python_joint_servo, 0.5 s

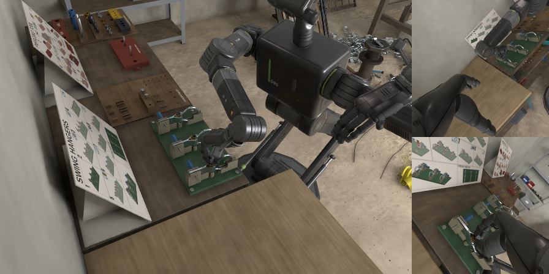R joints 119 -18 -108 51 99 -115 147, 520 65 80, 0 0 -100, 8 -100 0, 5, tips 15 37 124, 24 57 125, 6 58 124, -10 42 56, -22 42 51. L joints 128 80 -54 108 114 -109 12, 326 367 311, 0 0 -100, -87 49 0, 96, tips 15 12 123, 21 -106 124, 4 -106 125, -13 -107 122, -28 -104 102. Torso joints 170. Base. Camera 999 546 861, -48 -52 -71, -75 67 2
right.servo_j([2.069, -0.321, -1.876, 0.894, 1.729, -2.016, 2.569])
right.gripper.move(0.005)
right.move_thumb(0.015, 0.037, 0.124)
right.move_index(0.024, 0.057, 0.125)
right.move_middle(0.006, 0.058, 0.124)
right.move_ring(-0.010, 0.042, 0.056)
right.move_little(-0.022, 0.042, 0.051)
left.servo_j([2.226, 1.396, -0.949, 1.890, 1.998, -1.902, 0.212])
left.gripper.move(0.096)
left.move_thumb(0.015, 0.012, 0.123)
left.move_index(0.021, -0.106, 0.124)
left.move_middle(0.004, -0.106, 0.125)
left.move_ring(-0.013, -0.107, 0.122)
left.move_little(-0.028, -0.104, 0.102)
torso.move(0.170)
base.move(0.000, 0.000, 0.000)

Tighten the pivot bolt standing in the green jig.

right.gripper.move(0.013)
right.move_thumb(0.015, 0.033, 0.124)
right.move_index(0.025, 0.061, 0.125)
right.move_middle(0.006, 0.062, 0.125)
right.move_ring(-0.011, 0.042, 0.057)
right.move_little(-0.021, 0.042, 0.051)
